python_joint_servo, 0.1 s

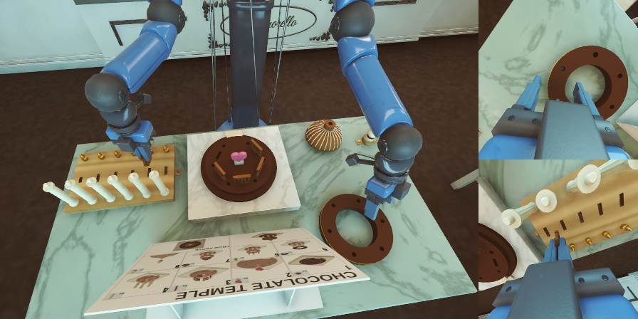R joints 9 11 87 -1 -98 -5, 502 -283 95, 0 -1 -100, -6 -100 1, 7. L joints 13 22 59 -10 -64 30, 604 371 39, 26 22 -94, 64 -77 0, 66. Torso joints 832. Base. Camera 846 -6 635, -53 -2 -85, -4 100 1
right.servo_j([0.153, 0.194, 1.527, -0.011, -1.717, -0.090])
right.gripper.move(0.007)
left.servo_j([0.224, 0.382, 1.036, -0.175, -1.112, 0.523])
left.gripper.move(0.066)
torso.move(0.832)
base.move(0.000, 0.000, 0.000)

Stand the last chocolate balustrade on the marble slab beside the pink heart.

right.servo_j([0.034, 0.154, 1.602, -0.002, -1.751, 0.109])
right.gripper.move(0.006)
